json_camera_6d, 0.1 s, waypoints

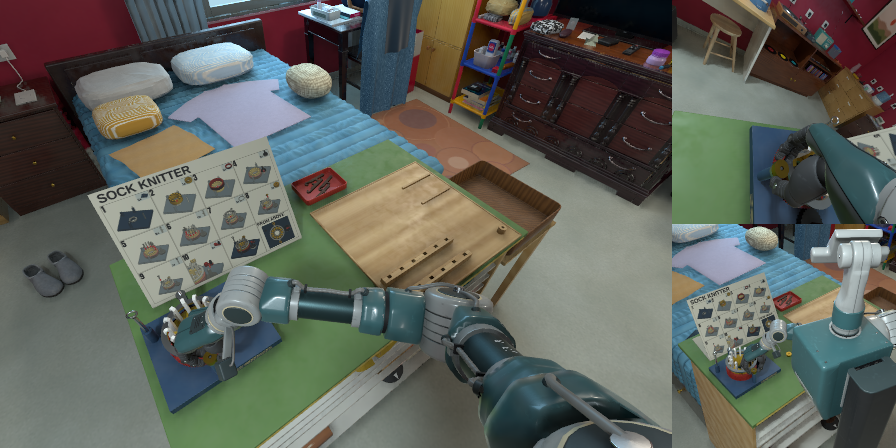R -245 258 645, 0 67 74, -100 5 -4, 23, tips 16 27 124, 24 64 126, 6 66 125, -10 41 58, -22 41 52. Base. Head -20 47. Camera 745, 0 -68 -73
{"arm": {"position": [-0.245, 0.258, 0.645], "rotation": [0.063, 0.740, -0.670, -0.998, 0.047, -0.042], "gripper": 0.023, "thumb": [0.016, 0.027, 0.124], "index": [0.024, 0.064, 0.126], "middle": [0.006, 0.066, 0.125], "ring": [-0.010, 0.041, 0.058], "little": [-0.022, 0.041, 0.052]}, "base": [0.000, 0.000, 0.000], "head": [-0.349, 0.821]}

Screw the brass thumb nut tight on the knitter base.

{"arm": {"position": [-0.245, 0.258, 0.645], "rotation": [0.352, 0.691, -0.632, -0.936, 0.259, -0.239], "gripper": 0.025, "thumb": [0.016, 0.025, 0.124], "index": [0.024, 0.065, 0.126], "middle": [0.006, 0.067, 0.125], "ring": [-0.010, 0.041, 0.058], "little": [-0.021, 0.041, 0.052]}, "base": [0.000, 0.000, 0.001], "head": [-0.358, 0.822]}
